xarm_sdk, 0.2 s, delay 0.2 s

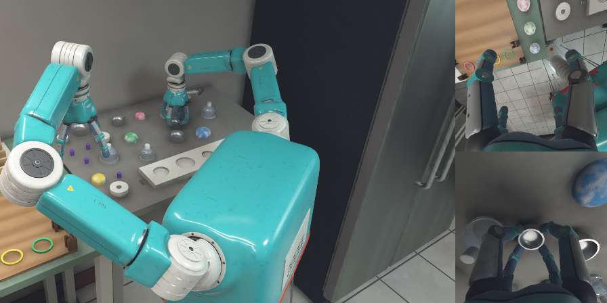R 474 -538 23, 0 0 -100, -2 100 0, 39, tips 0 -26 124, 26 0 124, 0 27 124, -26 0 124. L 412 75 301, 0 0 -100, 0 -100 0, 126, tips 0 73 123, 73 0 123, 0 -73 123, -73 0 123. Base. Camera -249 913 1023, 27 -78 -57, -91 -39 10
right.set_servo_cartesian([473.6, -538.2, 22.5, 179.9, -0.2, -178.8])
right.set_gripper_position(265)
right.move_thumb(0.0, -25.6, 123.8)
right.move_index(26.3, 0.0, 123.8)
right.move_middle(0.0, 27.0, 123.9)
right.move_ring(-26.4, 0.0, 123.9)
left.set_servo_cartesian([412.1, 75.4, 300.8, 180.0, 0.1, 0.0])
left.set_gripper_position(850)
left.move_thumb(0.0, 72.7, 123.1)
left.move_index(72.8, 0.0, 123.1)
left.move_middle(0.0, -72.8, 123.1)
left.move_ring(-72.8, 0.0, 123.1)
base.move(0.0, 0.0, 0.0)

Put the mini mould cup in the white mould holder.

right.set_servo_cartesian([472.4, -537.8, 33.2, 179.9, -0.2, -178.8])
right.set_gripper_position(149)
right.move_thumb(0.0, -13.1, 118.5)
right.move_index(8.6, 0.0, 115.6)
right.move_middle(0.0, 7.6, 115.7)
right.move_ring(-7.9, 0.0, 115.7)
left.set_servo_cartesian([412.3, 75.3, 300.8, 180.0, 0.1, 0.0])
